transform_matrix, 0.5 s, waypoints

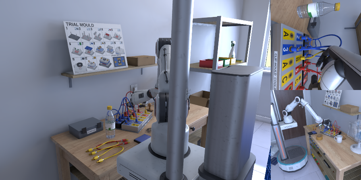R 657 -456 126, 61 -46 -65, 62 78 3, 19, tips 24 38 155, 24 94 156, 9 62 106, -14 57 95, -31 56 85. Base. Camera -336 634 641, 66 -71 -25, -74 -68 0
matrix: -0.495 0.622 0.606 0.657 0.423 0.782 -0.457 -0.456 -0.759 0.030 -0.651 0.126; gripper: 0.019; thumb: 0.024 0.038 0.155; index: 0.024 0.094 0.156; middle: 0.009 0.062 0.106; ring: -0.014 0.057 0.095; little: -0.031 0.056 0.085
base: 0.000 0.000 0.000

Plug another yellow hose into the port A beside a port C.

matrix: -0.499 0.619 0.607 0.617 0.425 0.785 -0.451 -0.464 -0.755 0.033 -0.655 0.237; gripper: 0.020; index: 0.024 0.095 0.156; middle: 0.009 0.061 0.106; ring: -0.015 0.057 0.095; little: -0.030 0.056 0.085
